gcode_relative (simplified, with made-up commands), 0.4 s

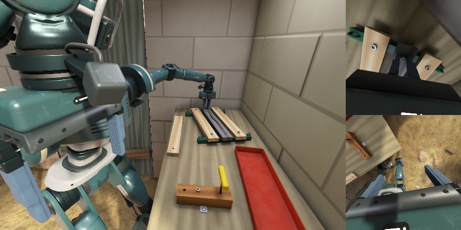R 320 -252 1161, 0 0 -100, 0 -100 0, 110. L 255 752 881, -2 0 -100, 74 67 -1, 19. Base. Camera 496 -360 1322, -38 83 -41, 91 42 0

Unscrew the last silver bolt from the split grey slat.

T2 G91 G1 X0.0 Y0.0 Z0.0 A-0.7 B0.0 C-50.1 S18.7
